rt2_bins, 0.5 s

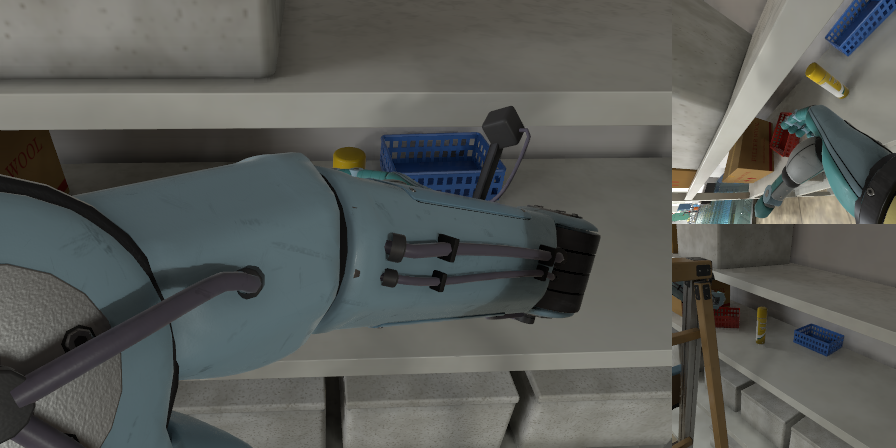R 286 -482 329, 97 -22 -3, -22 -92 -31, 96, tips 17 -31 114, 21 91 126, 4 91 125, -12 91 122, -28 93 108. Camera 293 -22 617, -5 -81 -59, -100 5 1

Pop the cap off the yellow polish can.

0 124 83 106 130 153 68 0 128 128 128 128 128 128 128 128 128 128 128 128 128 128 128
